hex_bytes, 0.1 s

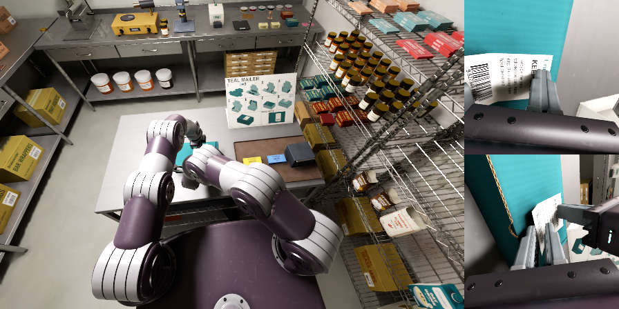R -172 802 511, -4 57 82, -3 -82 57, 14. L -175 812 608, 1 95 30, 3 -30 95, 0. Base. Head -8 56. Camera 901, 0 83 56, 100 0 0

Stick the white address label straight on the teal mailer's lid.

8017E57EB800800800D95800800800800800800FFF800800800800800
